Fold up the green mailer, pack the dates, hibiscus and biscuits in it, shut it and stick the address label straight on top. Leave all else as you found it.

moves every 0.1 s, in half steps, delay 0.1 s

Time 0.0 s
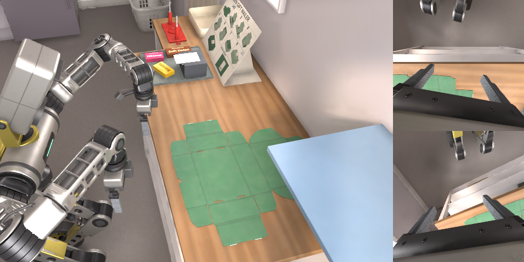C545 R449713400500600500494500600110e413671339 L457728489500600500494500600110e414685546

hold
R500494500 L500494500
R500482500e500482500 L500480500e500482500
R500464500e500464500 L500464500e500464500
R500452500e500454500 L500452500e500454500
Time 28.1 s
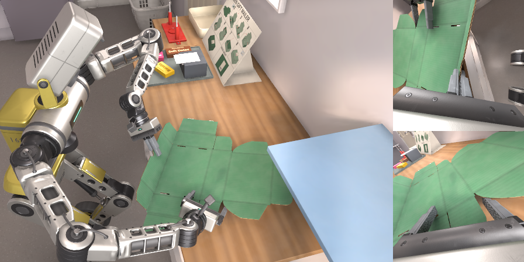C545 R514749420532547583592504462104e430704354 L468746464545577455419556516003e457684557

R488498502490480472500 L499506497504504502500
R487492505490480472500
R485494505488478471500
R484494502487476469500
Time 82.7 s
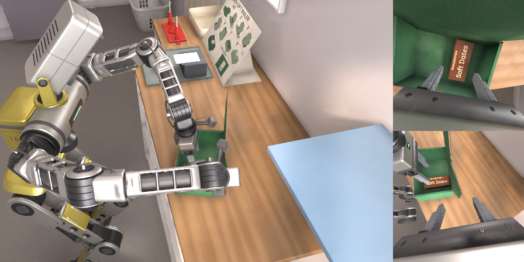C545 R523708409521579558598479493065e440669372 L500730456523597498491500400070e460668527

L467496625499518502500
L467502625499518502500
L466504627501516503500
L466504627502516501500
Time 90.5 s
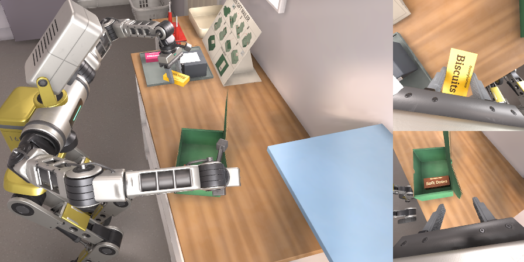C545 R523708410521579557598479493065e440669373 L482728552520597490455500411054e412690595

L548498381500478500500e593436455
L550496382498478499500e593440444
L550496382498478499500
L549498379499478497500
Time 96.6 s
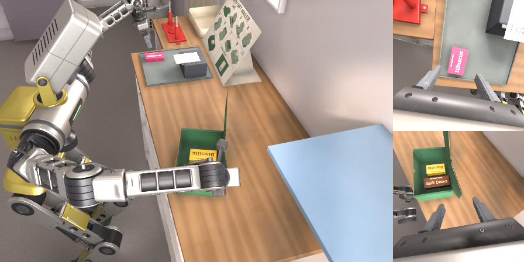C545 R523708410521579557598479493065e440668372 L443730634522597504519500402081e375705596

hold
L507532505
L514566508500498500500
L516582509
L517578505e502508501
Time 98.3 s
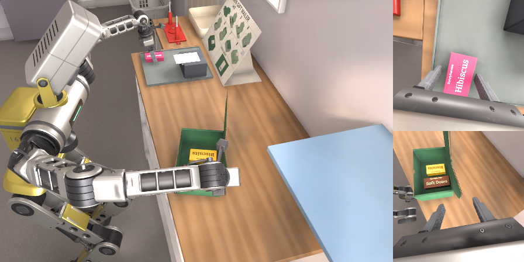C545 R523708410521579557598479493065e440669373 L447752636522597504520500402075e375707596

L500500500500500500497
hold
L500500500500500500497
hold
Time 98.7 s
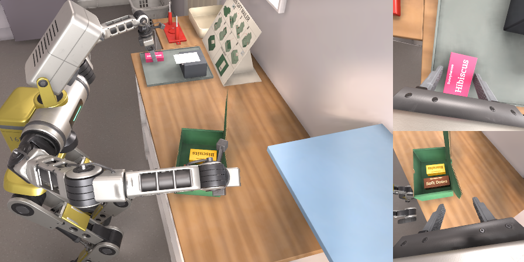C545 R523708410521579557598479493065e440669373 L447752636522597504520500402069e375707596

L500500500500500500497
hold
L500500500500500500497
hold
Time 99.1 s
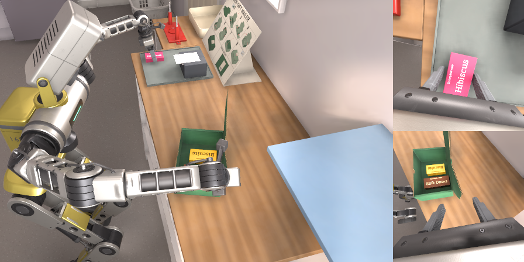C545 R523708410521579557598479493065e440669373 L447752636522597504520500402063e375707596

L500500500500500500497
hold
L500500500500500500497
hold
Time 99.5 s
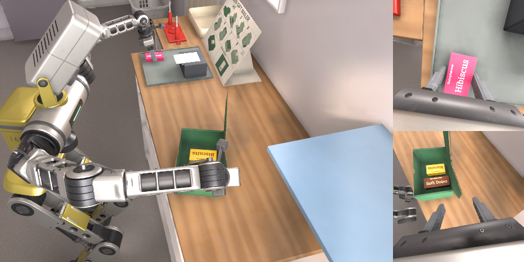C545 R523708410521579557598479493065e440669373 L447752636522597504520500402057e375707596

L500500500500500500497
hold
L500500500500500500497
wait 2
L498490499500500500497
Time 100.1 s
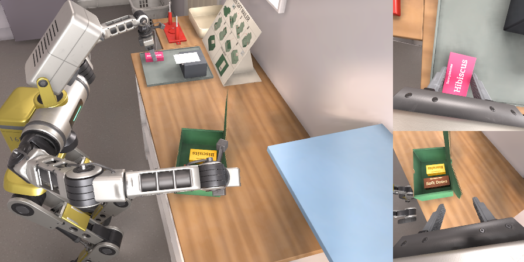C545 R523708410521579557598479493065e440669373 L447752636522597504520500402054e375707596

L494472498
L488450497
L484432497e500498500
L484424497e504496502
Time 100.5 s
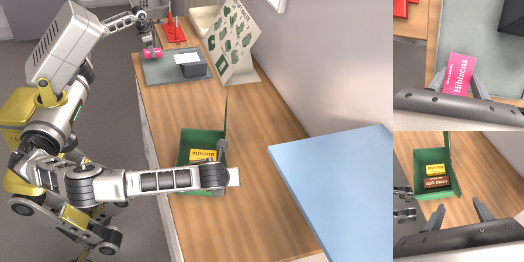C545 R523708410521579557598479493065e440669373 L445742636522597504520500402054e374706596

L484422496e509492504
L486440496e509492504
L494470500e504500500
L498494499e504498502
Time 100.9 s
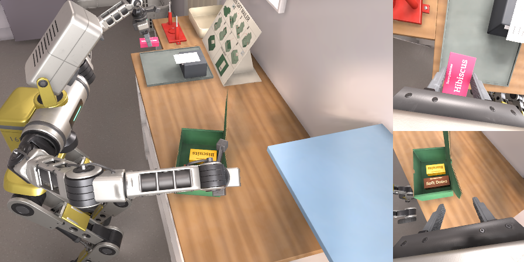C545 R523708410521579558598479493065e440669373 L442730635522597504520500402054e375705596

hold
hold
hold
L520498452500502500500
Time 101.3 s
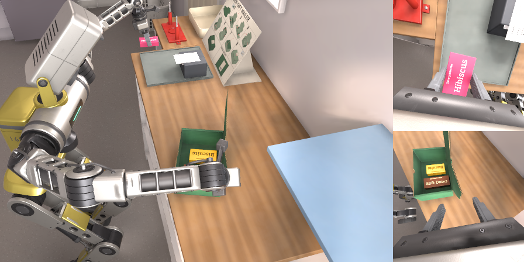C545 R523708410521579557598479493065e440669373 L443730635522597504520500402054e375705596

L539498403500504500500
L544498382500506500500e496506498
L543500383500506500500e508504501
L545498384e520502504
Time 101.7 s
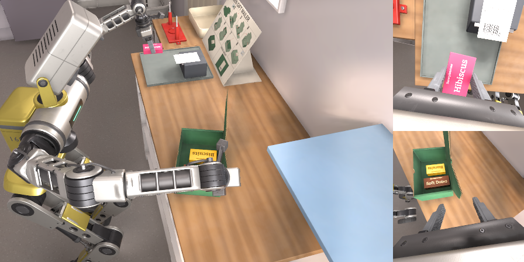C545 R523708410521579557598479493065e440669373 L451730613522597504516501401054e375706596

L545498382498504499500
L544498380498506499500
L544500382499506502500
L545498382499506502500
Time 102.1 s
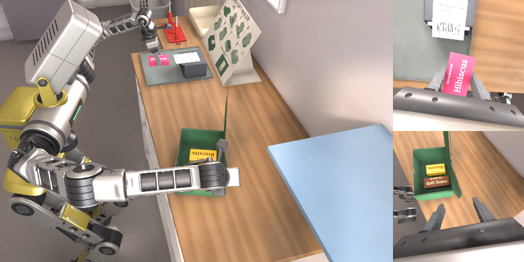C545 R523708410521579557598479493065e440669372 L461729588522597503513501401054e383703597

L545498384498506499500
L543498383498506499500
L543498383498506499500
L545496382
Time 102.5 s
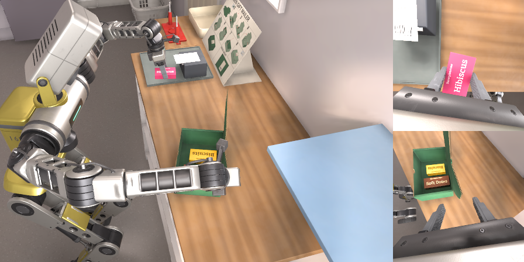C545 R523708410521579557598479493065e440668372 L470729563522597502508500400054e400697598

L545498384500504500500
L545498384500506500500e604464470
L545498384498506499500
L544496386498506499500
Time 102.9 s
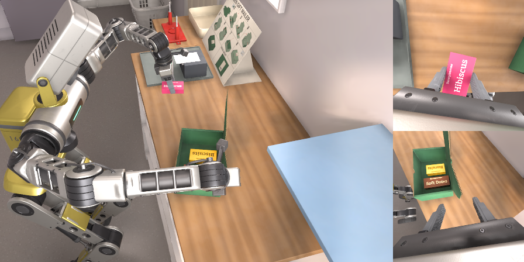C545 R523708410521579557598479493065e440669373 L480728538522597501505500400054e423689591

L545498384
L545498384500506500500
L545498384e589472418
L545498384498506499500
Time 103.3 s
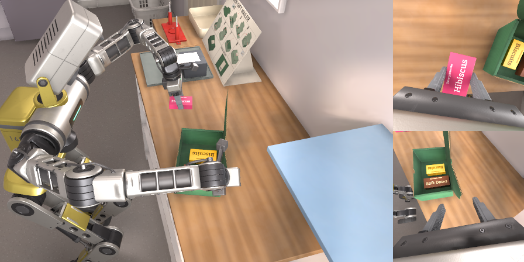C545 R523708410521579557598479493065e440669373 L489728513522598501501500400054e444684576

L545496384499506497500
L545496384499506497500
L543498383500506500500
L535500382
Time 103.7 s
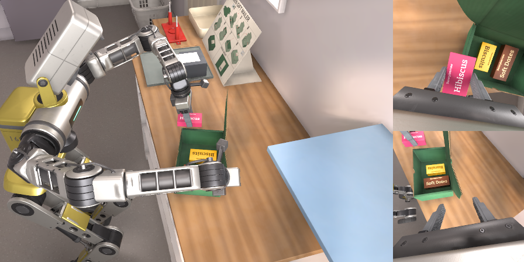C545 R523708410521579557598479493065e440669373 L498727491522597500498500400054e455681560

L525502380500504500500
L515502378499504497500
L509506380499504497500
L513520397
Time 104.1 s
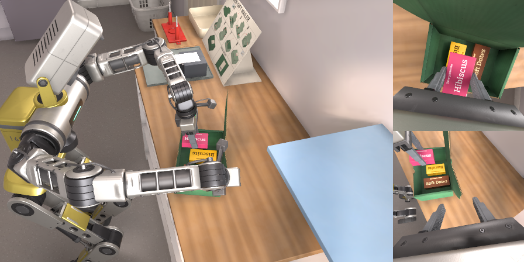C545 R523708410521579557598479493065e440669373 L502728461522598499495500400054e465681529

L521540420
L526562454498502499500
L526574485
L517568501
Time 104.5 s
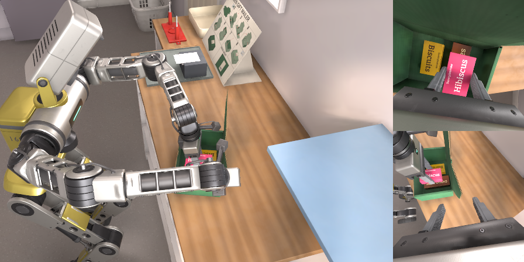C545 R523708410521579557598479493065e440669373 L506738450522598499494500400054e465685517

L507550503
L501526503
hold
hold
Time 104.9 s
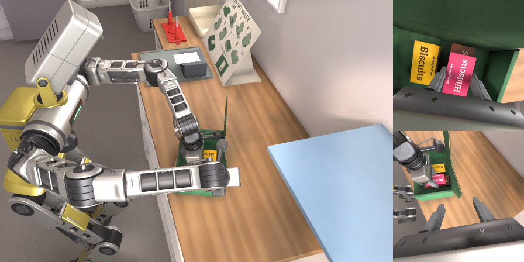C545 R523708410521579557598479493065e440669373 L508747450522597498494499400054e466691517

hold
L500500500500500500514
hold
hold
hold
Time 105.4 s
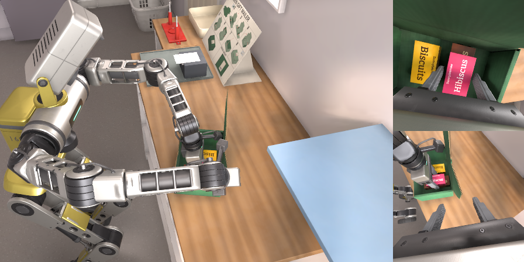C545 R523708410521579557598479493065e440669373 L508747450522597498494500400068e466691517

L500494500
L491468501
L481436505
L474412520
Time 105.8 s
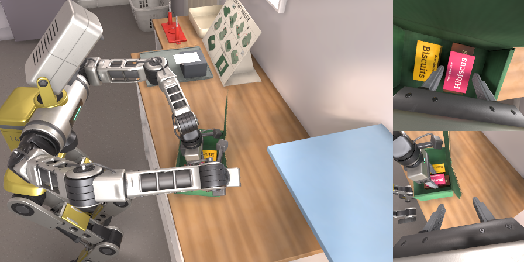C545 R523708410521579557598479493065e440669373 L506740451522597498494499400068e466687518

L474406541e491442542
L490428576
L505454606
L514470621
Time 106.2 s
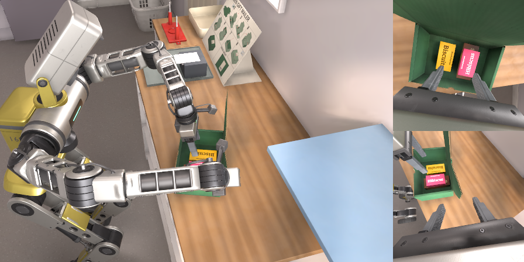C545 R523708410521579558598479493065e440669373 L503725466523597498494499400068e464678533

L515472624502500501500
L516472622
L517472618500502500500
L523474601499510497500
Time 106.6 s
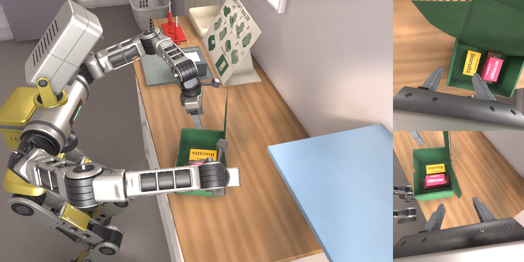C545 R523708410521579558598479493065e440669373 L507719492523597498493499400068e458678554

L526476578500520496500
L524482545498532490500
L521488522495544487500
L519494510495550485500
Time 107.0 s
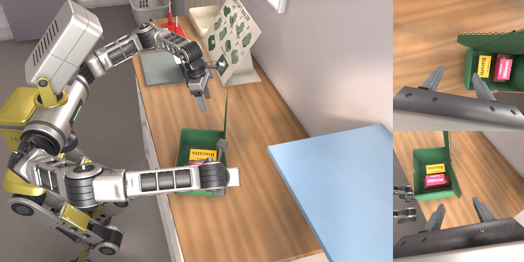C545 R523708410521579557598479493065e440669373 L512715503528596490470498404068e453680563

L520492509495550485500
L523492508494550484500
L524490506494550484500
L524492506495550485500
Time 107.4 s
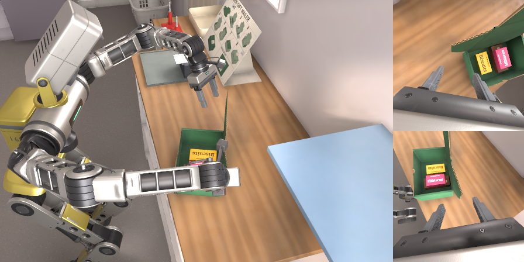C545 R523708410521579557598479493065e440669373 L516713505532591475437500422068e451684568

L524492506495550485500
L524492506493550486500
L524490506493550486500
L524492506494550484500
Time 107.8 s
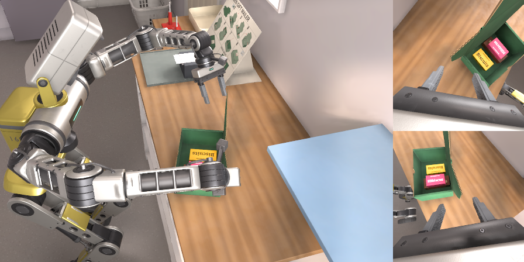C545 R523708410521579557598479493065e440669373 L522711506529587459414505450068e451687569

L523492503494552484497
L524492506495552485500
L524490506495550485500
L523492503494548484500
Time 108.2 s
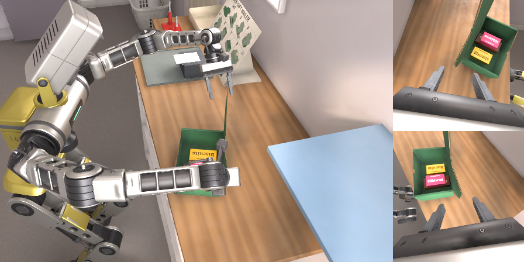C545 R523708410521579557598479493065e440669373 L527709507520582446402514485065e454690565

L520492504495544487500
L514496504498528490500
L506498500500514496500
hold
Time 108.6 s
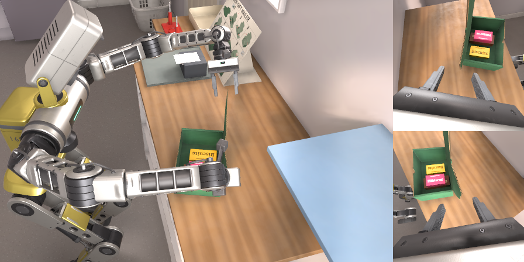C545 R523708410521579557598479493065e440669373 L530708508513579440402520506065e457689559

hold
hold
hold
R506520516 L497520486
R514542534500500500496 L495542470500500500496e493516510
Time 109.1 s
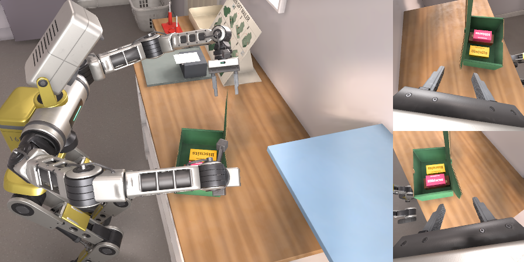C545 R523708410521579557598479493065e440669373 L530708508513579440402520507065e457690559

R513552542 L497554462e498520506
R504548536500500500481 L495546465500500500484
R480532522 L485530479
R462514508500500500465e469498461 L476514494498500499465
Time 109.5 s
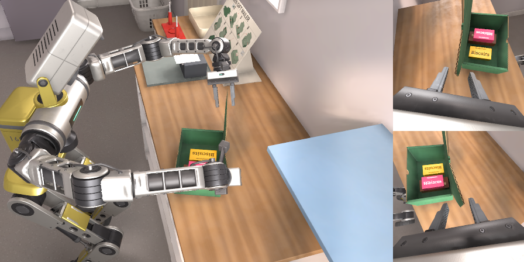C545 R525717417521579557598480493045e443672374 L529717501512579440402520507045e457693560

R468500499e475502466 L480502502
R487500501e488502486 L491500501500500500500
R499502502500500500500 L500500500
R500500500500500500490 L500500500500500500490
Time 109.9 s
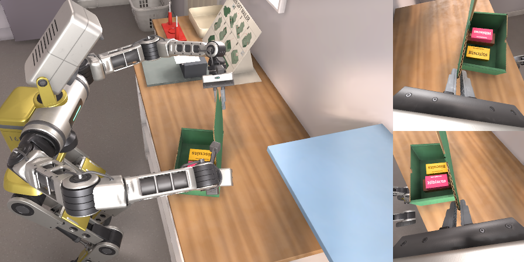C545 R520719418521579557598479493010e438672369 L525719500513579440402521506010e455695563

hold
R500498500501502498500 L498500499500498500500
R493500501504518500500 L492500499496484500500
R486502503507534499500 L486502498493468501500
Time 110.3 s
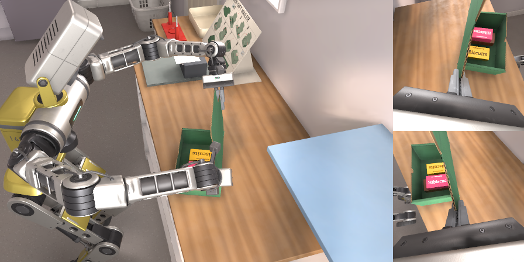C545 R519719418521579557598479493002e438672368 L525719500513579440402521506002e455695563

R481504505510546498500e451492456 L479502498491454501500
R478504506510552498500e453496458 L476504494489448500500
R476504510511554500500e457490469 L475506492488446502500
R477504512511554500500e466478483 L476504490488446502500
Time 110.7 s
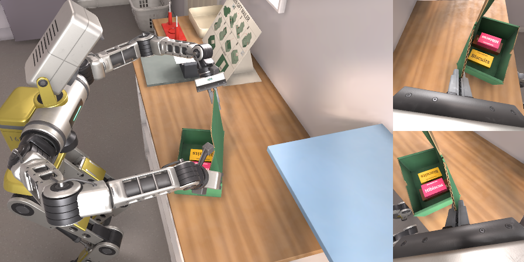C545 R515720419542575552588480457002e427669359 L521720499535575443407520470002e446696575

R480504516512550498500e473462502 L479504489489450500500
R482506516510546498500e481438525 L481504490489454500500
R485506515510542498500e488424545 L483506489489458500500
R487504514509538499500e495436548 L486504487491462501500
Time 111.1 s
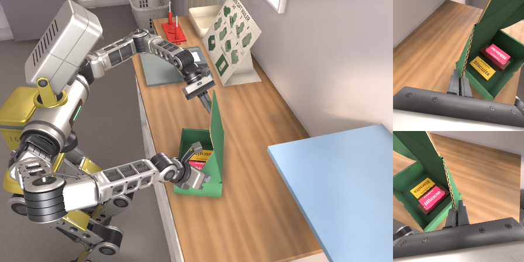C545 R511721422560570539566483427002e422657363 L516721497554570453424516437002e442695579

R489504515508534501500e502464536 L488504486493466501500
R491506516508536501500e512496514 L491502485491464501500
R490506519510544498500e524528495 L488504482489456500500
R491506522510550496500e536546491 L487504479488450497500
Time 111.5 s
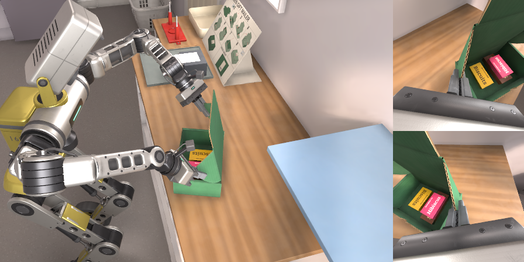C545 R509722425570567525544488411002e424655366 L514722495565567466445512417002e445695576

R492506523513550495500e547548502 L488504477486450496500
R495506522513550495500e551538517 L490504476487452495500
R497506523514548493500e552520537 L492504477487454495500
R496510520511542489500e545508547 L493508480487458490500
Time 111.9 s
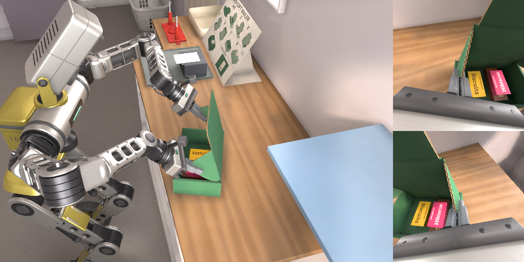C545 R507723430578562503507496400002e434662370 L511723490577563486479504402002e453695566

R494512515509530484500 L491512485489470485500
R492516509505520478500 L491514492491480479500
R490520504503510473500 L489518495494490474500
R490522502499502471500 L489520500497498471500
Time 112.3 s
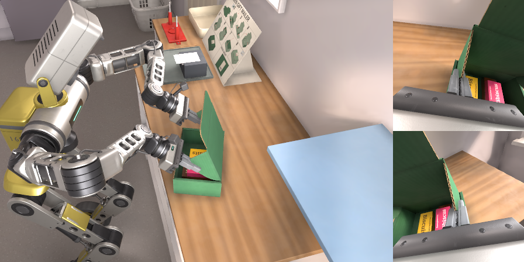C545 R506725433584553491488502401002e440664376 L509725488585553498499498400002e457698561

R491520501497500477500 L491518501501502477500e498508506
R494516500498498484500 L492512494501504483500e504460495
R494514498497496486500 L492512494502506486500e509400480
R496514498497496488500e509508510 L492514494501508487500e508360451
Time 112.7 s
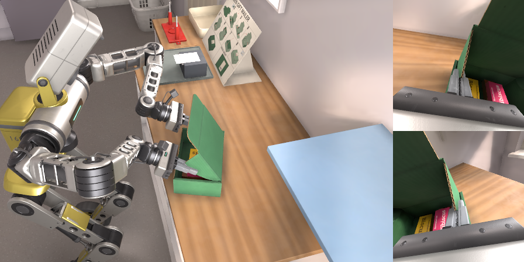C545 R504728433592537490488503401002e444669378 L507728488593537497498497400002e457699560

R496514500495494487500e511490526 L494514498503508488500e501344420
R496516500495492487500e509456560 L495514502505508489500e490348385
R498510499495494491500e502450566 L499508508504506491500e485390398
R500506500e500470537 Le488448447
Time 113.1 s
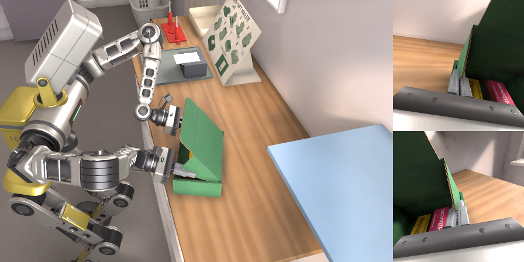C545 R503731432597524493492501400002e446664388 L506731488597524493493499400002e457664539

hold
L502500501
R500502500499500502525
hold
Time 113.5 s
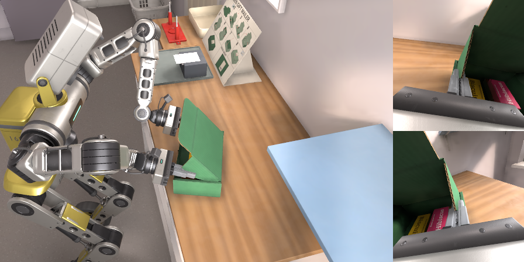C545 R502731432597524493493500400004e446663390 L506731488597524493492500400002e456662538

hold
R503500499 L502500501500498500500
R503500499500500500504
R493502501501500513500e489498476
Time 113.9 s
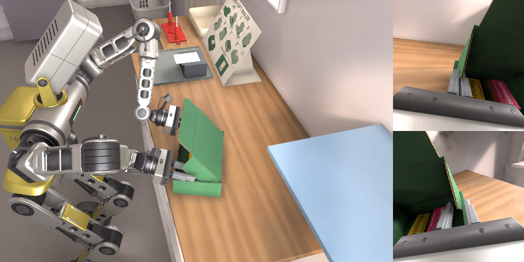C545 R502731433597525493493500400027e446663390 L506731488597524493493500400002e456662538

R479504504501500538500e472498443
R470500505502492551500e457502417
R467496506502480553500e448510406
R469492502498468545500e442510412 L500502500
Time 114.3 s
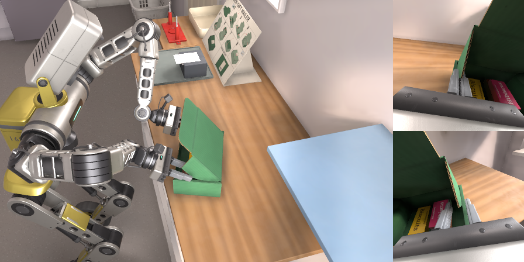C545 R498732433587550497497500400031e438664374 L506731488597525493493500400002e456662538

R470492498496458535500e439516418
R471492492496450524500e434524420
R473490486498446514500e430540420
R477486477500446506500e426554423
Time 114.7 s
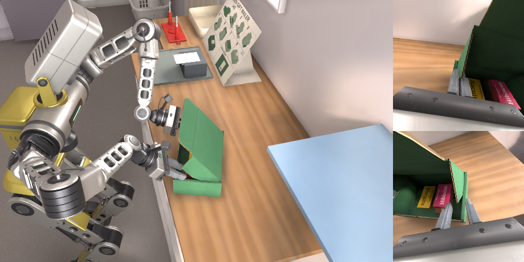C545 R491730432570569520528500404031e424669357 L506731488597524493493500400002e456662538

R484482467501450498500e423550435
R488480462502452494500
R491480466503454493500
R492480468503456493500e452552469
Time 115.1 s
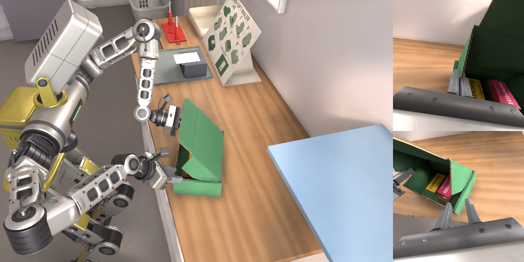C545 R488725426558567545560501420031e409678345 L506731488597524493493500400002e456662538

R499466476502454496500e481546483
R510440487498448499500e513516501
R519414501498442499500
R526400511497440501500
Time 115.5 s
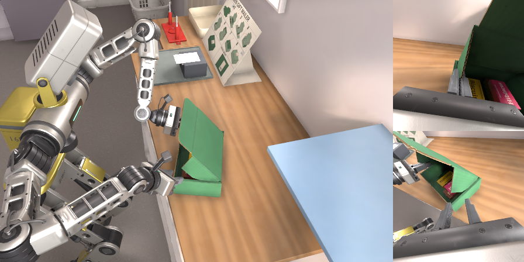C545 R489715421541566563584500446031e410683344 L506731488597524493493500400002e456662538

R535402526497444501500
R546414541495450502500
R547438559490460498500
R544464580489472491500e575460579
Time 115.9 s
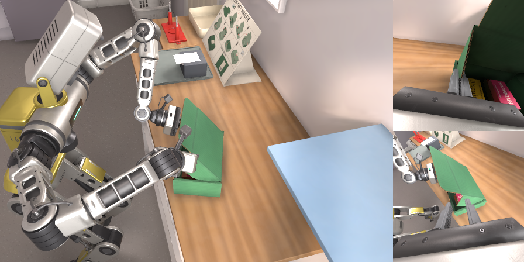C545 R496698426515568572598500479031e425677354 L506731488597524493493500400002e456662538

R534490595488486482505
R522512603488496473500
R504530593489500489520
R487542571493502527500
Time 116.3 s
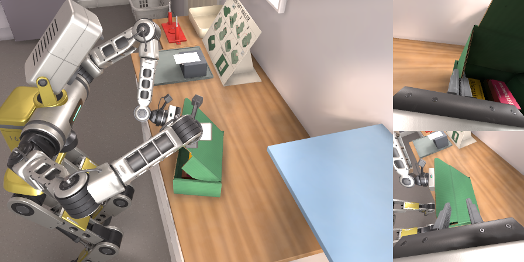C545 R503695448515573567599486494050e439669371 L506731488597524493493500400002e456662538

R482550542493502547511
R482556521494502541500
R488558508492500523500
R497558501488500508500e510506513
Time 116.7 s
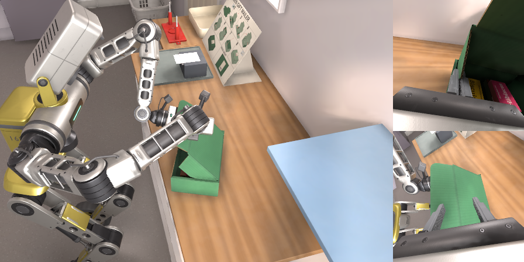C545 R500703455496577563599511494066e445671378 L506732489597524493493499400002e457663538

R504552500485500494500
R510542498483502480500
R512532498485502470489
R514524497486502466500
